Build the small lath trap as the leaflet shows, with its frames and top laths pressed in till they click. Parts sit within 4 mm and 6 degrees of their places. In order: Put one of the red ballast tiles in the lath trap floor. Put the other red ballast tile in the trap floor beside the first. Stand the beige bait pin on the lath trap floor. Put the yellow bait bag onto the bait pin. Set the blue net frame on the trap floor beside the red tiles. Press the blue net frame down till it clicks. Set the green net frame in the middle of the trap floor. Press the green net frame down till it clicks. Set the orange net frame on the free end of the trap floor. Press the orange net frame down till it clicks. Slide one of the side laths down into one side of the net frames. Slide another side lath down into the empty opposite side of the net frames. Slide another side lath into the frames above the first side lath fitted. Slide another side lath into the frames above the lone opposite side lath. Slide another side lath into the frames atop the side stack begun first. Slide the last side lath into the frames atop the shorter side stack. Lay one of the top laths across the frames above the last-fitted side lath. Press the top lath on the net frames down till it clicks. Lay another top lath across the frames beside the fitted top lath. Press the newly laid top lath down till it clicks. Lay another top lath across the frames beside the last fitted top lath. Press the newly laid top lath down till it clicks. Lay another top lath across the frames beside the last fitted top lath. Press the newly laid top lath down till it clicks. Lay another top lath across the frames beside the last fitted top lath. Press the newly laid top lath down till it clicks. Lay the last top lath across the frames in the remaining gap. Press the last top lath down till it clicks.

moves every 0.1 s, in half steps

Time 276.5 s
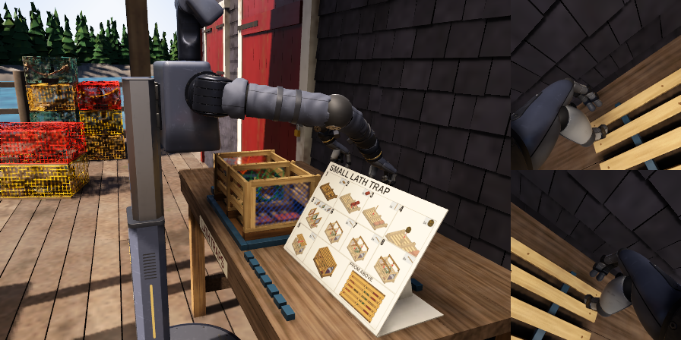C515 R616607577495600497594506534033t515523624i524571625m506571625r490540566l479539560e554528507 L593607641495600496406494467033t515477624i524429626m506429625r490460566l479461560e500529658

R520564503e492542538 L517568511
R507544503e495528526 L507548505
R502522501e496514511 L501524503
hold
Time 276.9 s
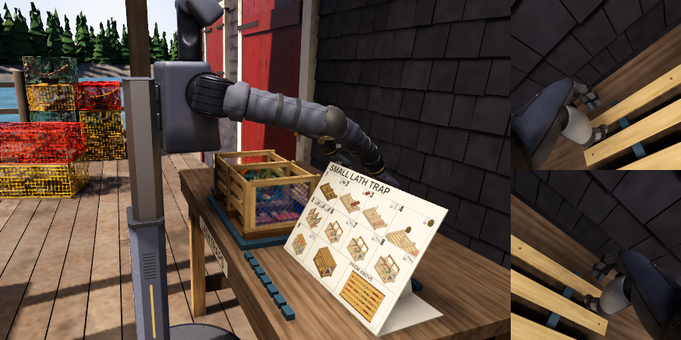C515 R619618577495600498594506534033t515523624i524571625m506571625r490540566l479539560e552535512 L595618642495600497406494467033t515477624i524429626m506429625r490460566l479461560e502537652

hold
hold
R500516500 L498516499
R500530500 L498530499500498500500
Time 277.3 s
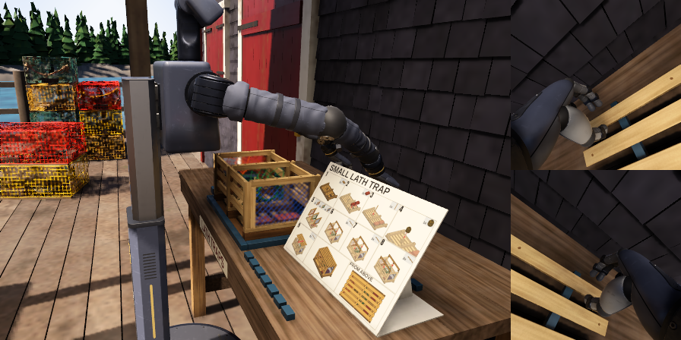C515 R619619577495600498594505534033t515523624i524571625m506571625r490540566l479539560e552536513 L595619642495600497406494467033t515477624i524429626m506429625r490460566l479461560e502538651

R499532502 L498532499
R502524501 L500524500
R500514500 L501514498
hold
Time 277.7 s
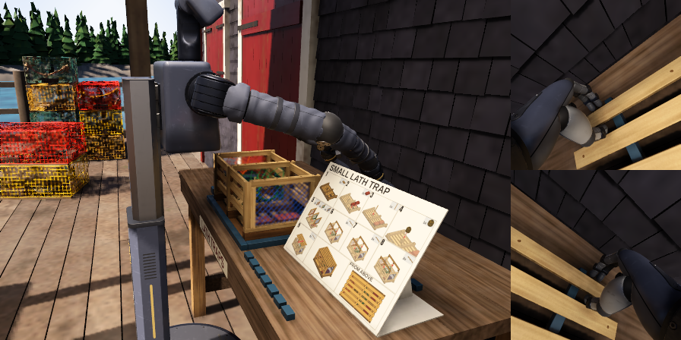C515 R619625577495600498594505534033t515523624i524571625m506571625r490540566l479539560e551540515 L595625642495600497406494466033t515477624i524429626m506429625r490460566l479461560e502542649

hold
Rt500503500i500496500m500496500 Lt500497501i500505500m500504500
Rt500504500i500495500m500495500 L499500502t500496501i500506500m500505500
Rt500504500i500495500m500495500 Lt500495500i500506500m500505500
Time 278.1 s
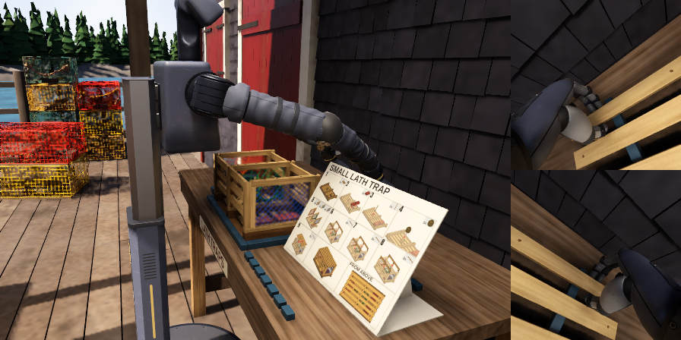C515 R619625577495600498594505534026t515526624i524567625m506567625r490540566l479539560e551540515 L595625642495600497406494466026t515475625i524434626m506433625r490460566l479461560e502542649

Rt500503500i500495500m500495500 Lt500494500i500506500m500505500
Rt500503500i500495500m500495500 Lt500499500i500501500m500505500
Rt500499500i500499500m500499500 Lt500498499i499502499m500501499
Rt501507499i499497499m500498499r500500499l500500499 Lt501490497i499505498m500503498r500500499l500500499
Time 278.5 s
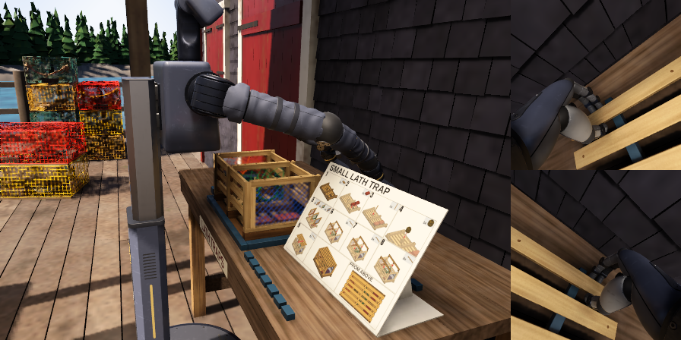C515 R619625577495600498594505534024t515525624i524564626m506564626r490540566l479539560e551540515 L595625642495600497406494466024t515474625i524436625m506436625r490460566l479461560e502542649

Rt501516496i499494498m500495497r500500497l500500497 Lt501482495i499508498m500506497r500500497l500500497
Rt502521494i499491497m500492496 Lt502478493i499510497m500509496
Rr500500497l501500497 Li498511497r500500497l501500497
Ri499489497m499490497r500500497l501501497 Lt502480494r500500497l501499498
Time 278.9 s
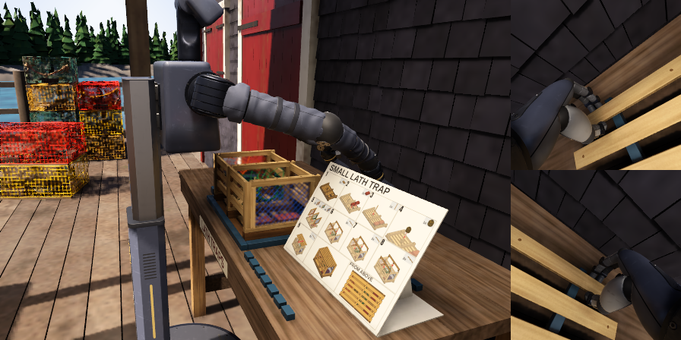C515 R619625577495600498594505534021t515528624i524564625m507564625r490540563l479539556e551540515 L595625642495600497406494466021t515472624i524436626m507436625r490460563l479461556e502542649

Rr500500497 Lr500500497l501499498
Rr500500497l500500498 Lm499509497r500500497l500500498
R498496499t501519494r500501497l500500498 L498494499
R493474497 L493474497r500500497l500500498e497472520
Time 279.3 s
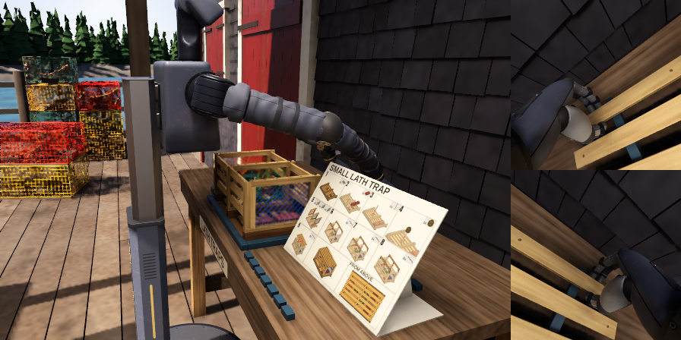C515 R619624577495600498594505534021t515528624i524564626m506564625r490540559l479540553e551539515 L595624642495600497406494466021t515472624i523436626m506436625r491460559l479460554e502541649

R481450493r500501498l500501498 L483450494
R457436484 L457436484
R432434477e513438426 L431434474r499499499l500499499
R421432473r499501499l500501499e506438426 L421432473
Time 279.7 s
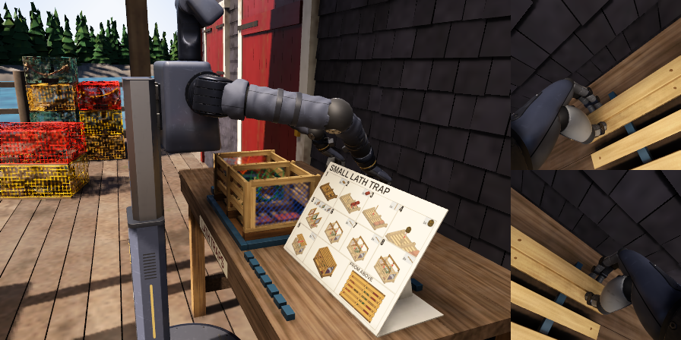C515 R608610574496600498594505534021t515528624i524564626m506564625r490541557l478541552e554528502 L584610638496600497406495466021t515472624i523436626m506436625r490460557l479459552e497530661

R419432472e499446427 L419432472
R421432471e494454430 L421434471r500499499l500499499
R421434471r500501499e491458437 L421434471e462456539
R421434471e487458442 L421432471e461454537
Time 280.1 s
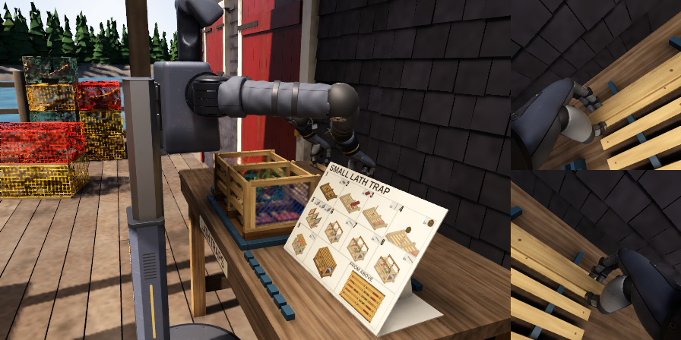C515 R591595567496600498594504534021t515528624i524564626m506564625r490542556l478541551e553518487 L567595632496600497406495466021t515472624i523436626m506436625r490459556l478458551e487520673

R421432473e487460448 L421432471r500498499e459458530
R419434472e484464451 L421434473e462464528
R421434473e483464455 L422434473e463464525
R427438473e482466461 L425438472e467466520
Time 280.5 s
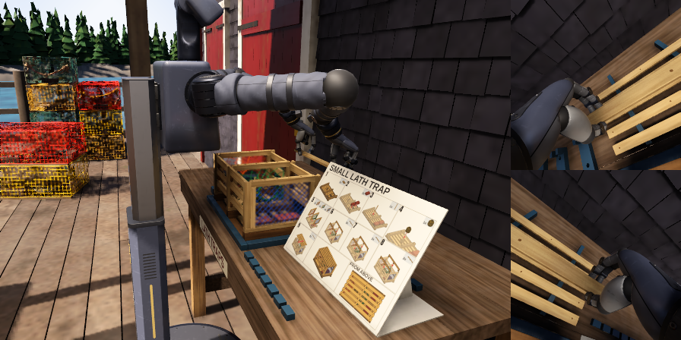C515 R573581561496600498594504534021t515528624i524564626m506564625r490542556l478541551e549510476 L550581626496600497406495466021t515472624i523436626m506436625r490457556l478458551e479511679

R433442475 L431442474e471468515
R440448478 L442448478e478472509
R449458481 L451458482e483476504
R462468488 L463468486
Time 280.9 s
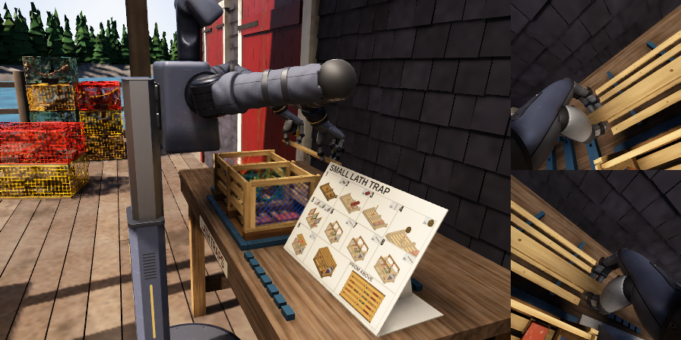C515 R561570557496600498594504534021t515528624i524564626m506564625r490542556l478541551e546504470 L537570622496600497406495466021t515472624i523436626m506436625r490457556l478458551e473505682

R474476490 L472476490
R483484494 L483486494
R491492497 L491492497
R496496499
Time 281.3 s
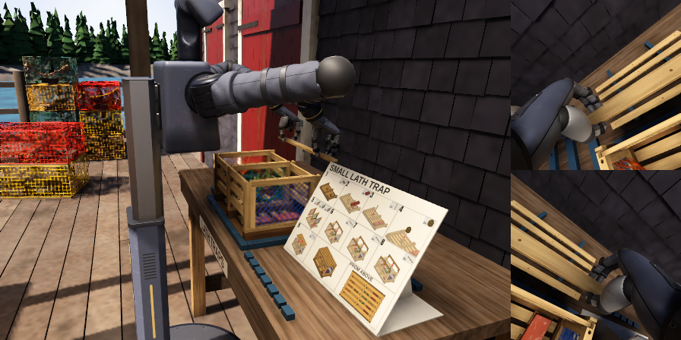C515 R558567556496600498594505534021t515528624i524564626m506564625r490542556l478541551e545502468 L534568620495600497406495466021t515472624i523436626m506436625r490457556l478458551e472503682

L500498500
hold
hold
hold
Lt501481494i499511497 B493500500
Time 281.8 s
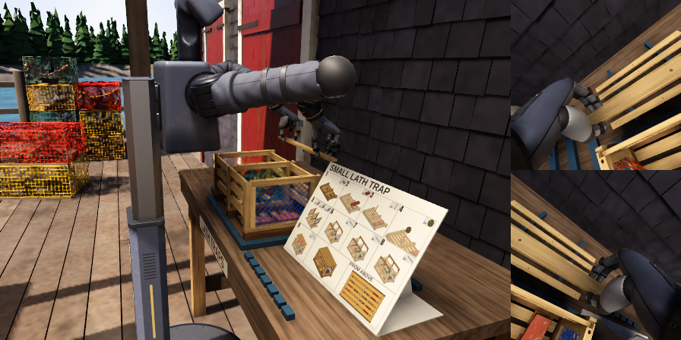C515 R558567556495600498594505534021t515528624i524564626m506564625r490542556l478541551e545502468 L534567620495600497406494466021t515472624i523436626m506436625r490457556l478458551e472503682

B482500500
B470500500
B459500500
B449500500
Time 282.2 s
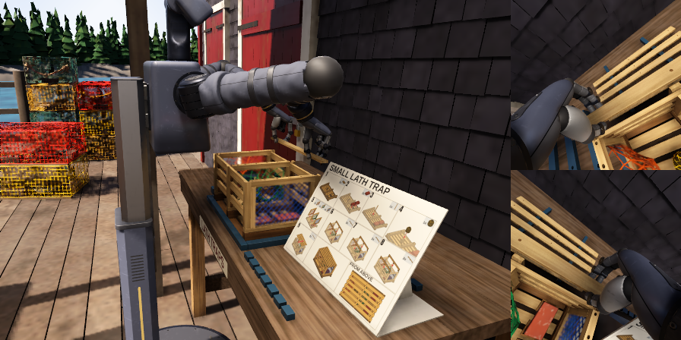C515 R547568552495600498594506534021t515528624i524564626m506564625r490542556l478541551e533502464 L524568617495600497406494466021t515472624i524436626m506436625r490457556l478458551e460503678

B442500500
L496498499 B439500500
B438500501
B439500501
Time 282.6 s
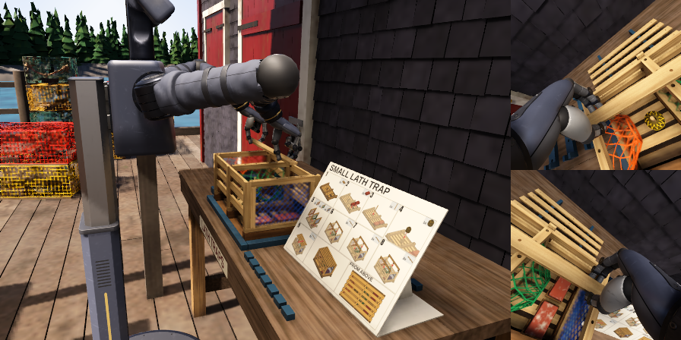C515 R521567542495600498594505534021t515528624i524564626m506564625r490542556l478541551e509502455 L498567607495600497406494466021t515472624i524436626m506436625r490457556l478458551e435503669

B443500500
B450500500
R502502501 B459500500
B470500500
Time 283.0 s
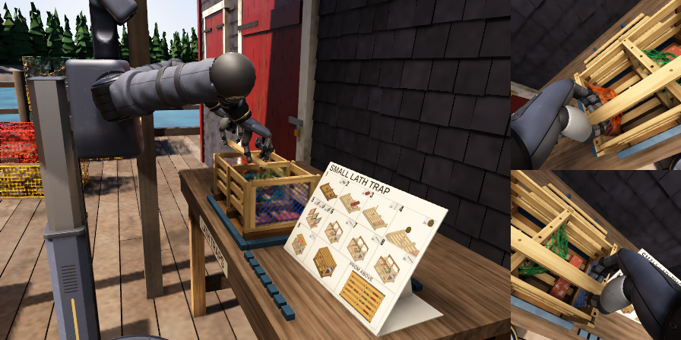C515 R499567534496600498594505534021t515528624i524564626m506564625r490542556l478541551e488502448 L476567599495600497406495466021t515472624i524436626m506436625r490457556l478458551e414503661

B482500500
hold
hold
hold
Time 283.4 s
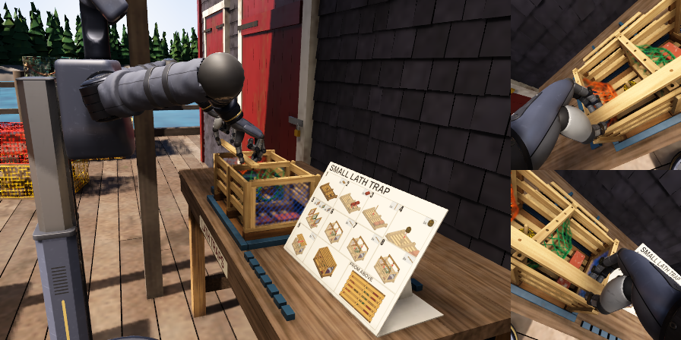C515 R496567533496600498594505534021t515528624i524564626m506564625r490542556l478541551e483502446 L472567598495600497406495466021t515472624i524436626m506436625r490457556l478458551e410503660

hold
hold
R487504495501500496500 L489506496501500496500
R484514492501502492500 L485516494503502493500
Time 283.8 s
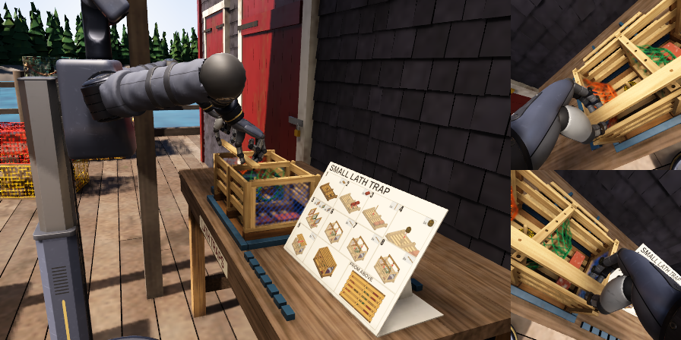C515 R495568533496600498594504534021t515528624i524564626m506564625r490542556l478541551e483503446 L472568598496600498406495466021t515472624i524436626m506436625r490457556l478458551e410504660

R489524494 L491524495500502494500
R496526499501500498500 L498528499
R498520499 L500522500
R500510500 L500512500
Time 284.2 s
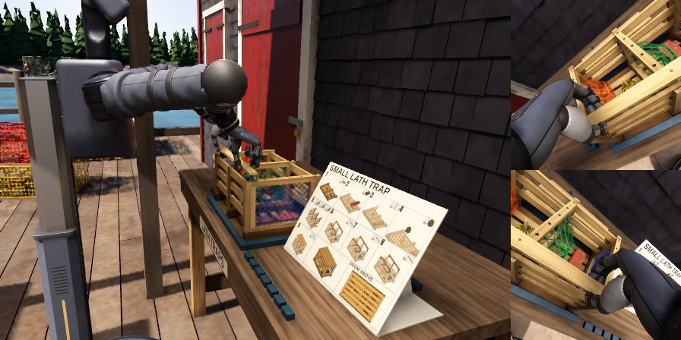C515 R494573532499600498594502534021t515528624i524564626m506564625r490542556l478541551e484506446 L471573597499600498406498467021t515472624i524436626m506436625r490457556l478458551e410507660

hold
R498500499
hold
Rt502519494i498489496
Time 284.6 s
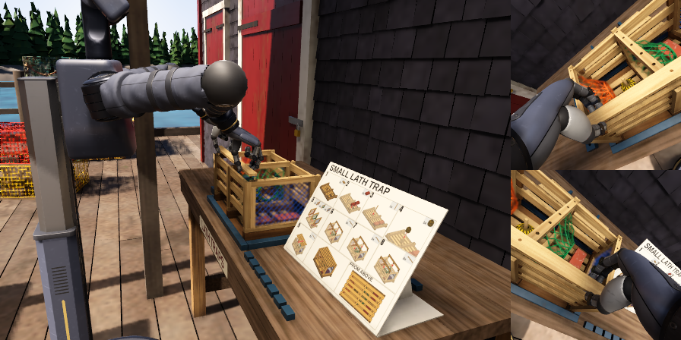C515 R494573532499600498594501534021t515528624i524564626m506564625r490542556l478541551e484506446 L471574597499600498406498467021t515472624i524436626m506436625r490457556l478458551e410507660

hold
R502502501 L500502500
R504504501
R504504501 L502504501
R502504501501500498500 L504506501501500498500
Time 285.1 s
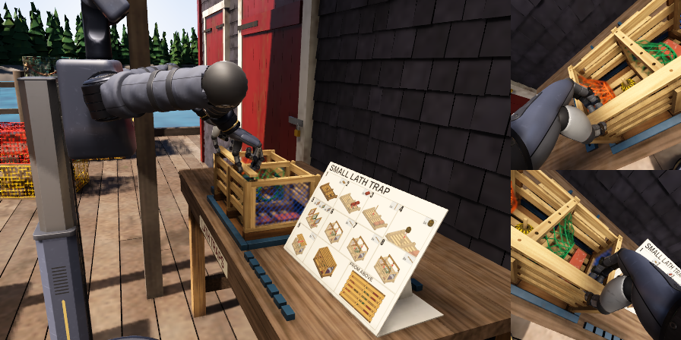C515 R494574532499600498594502534021t515528624i524563625m506564625r490542556l478541551e484506446 L471574597499600498406498467021t515472624i524436626m506436625r490457556l478458551e410508660

R502506501 L502508501
R500510500 L498508499
R500510500 L498510499
R500508500 L500510500
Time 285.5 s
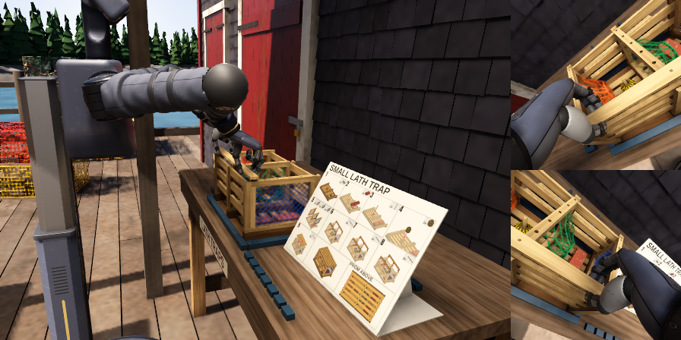C515 R495576532500600499594501534021t515528624i524563625m506564625r490542556l478541551e485508447 L471576597500600498406499467021t515472624i524436626m506436625r490457556l478458551e411509660

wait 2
R498502499
hold
R500502500 L500500500t502482495m499509496
R500506500t502517495i498490497m500492496 L500504500t502483496i499510497
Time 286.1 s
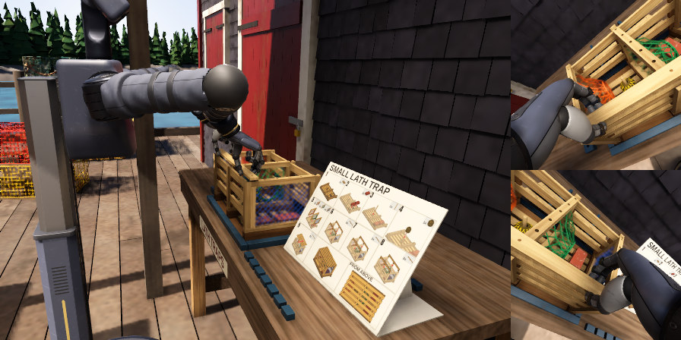C515 R495577532500600499594501534021t515528624i524563625m506564625r490542556l478541551e485508447 L471577597500600498406499467021t515472624i524436626m506436625r490457556l478458551e411509660

R500510500t501512497i499493498m500494497 L500510500t501488497i499507498m500506498
R500508500t500504499i500498499m500498499 Lt500495499i500502499m500502499
Rt500499500i500501500m500501500 Lt500500499i500499500m500499500
Rt500498500i500502500m500502500 Lt500502500i500498500m500498500
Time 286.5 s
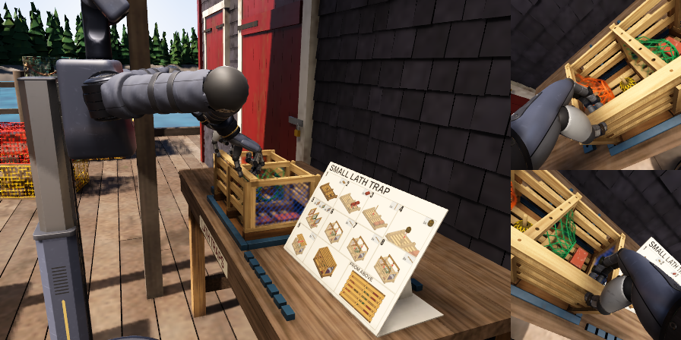C515 R495578532500600499594501534023t515526624i524564625m506564625r490542556l478541551e485509447 L471578597500600498406499467023t515473624i524435626m506435625r490457556l478458551e411510660

Rt500497500i500503500m500503500 L500502500t500503500i500497500m500497500
Li500497500m500497500
Ri500503500m500503500r500500501 Lt500502500
Rt500501500r500498503l500499504 Lt501500500i500498500r500502504l500502504
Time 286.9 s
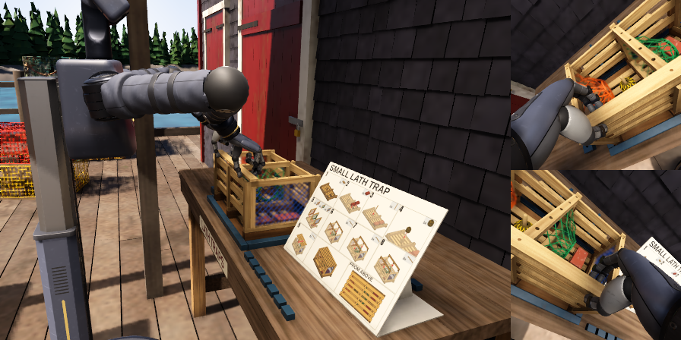C515 R495578532500600499594501534029t515524624i524568625m506568625r490542556l478541551e485509447 L471578597500600498406499467029t515476624i524432626m506432625r490457556l478458551e411510660

R500498500t500501500r500498506l500499503 L500498500t500499500m500499500r500501504l500501503
R500486500r500499504l501498506 L500486500t500499500r500502507l501502505
R500476500t500503500i500496500m500496500r500500507l501499506 L500474500t500496500i500506500m500504500r500501507l501501506e496478500
R498478499t500504500i500495500m500495500r500500505e497482497 L498476499t500495500m500505500
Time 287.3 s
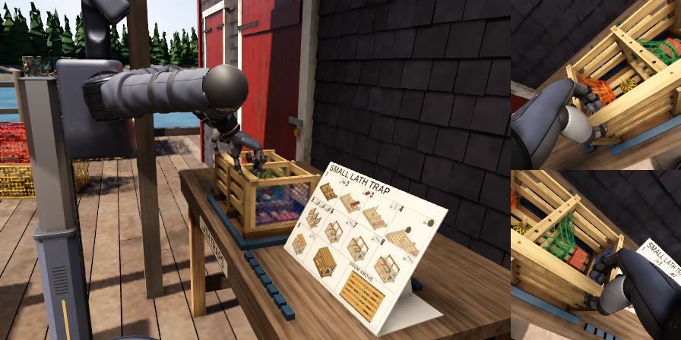C515 R495575532500600499594501534028t515525624i524568625m506568625r490540563l479539558e484508447 L471576598500600498406499467028t515475624i524432626m506432625r490460563l479461557e410508660

R496486499503500499500i500495500m500495500l500500502 L496484499503500499500i499507500m500505500
R497492501t500503500i500495500m500495500 L496492499t500496500i499507500m500505500
R500500500t500503500i500495500m500495500 Lt500496500i500507500m500505500
R502508501t500503500i500495500m500495500 L500508500t500496500i500507499m500505500
